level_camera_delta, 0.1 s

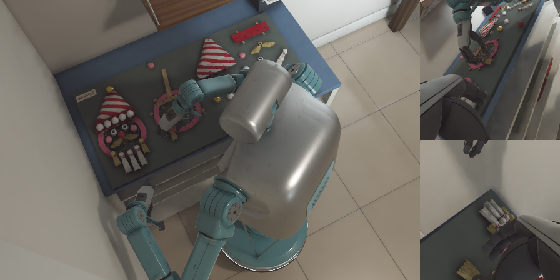R -179 1489 672, -1 100 3, -88 1 -48, 33, tips 15 23 124, 24 70 125, 6 71 125. L -239 1446 380, 0 100 0, -5 0 -100, 96, tips 15 12 123, 21 -106 124, 4 -106 125. Base. Camera 1553, -2 92 39, 100 2 0

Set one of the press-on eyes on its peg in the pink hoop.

R500499500500500500501t500500500i499502500m500500499 L500500500
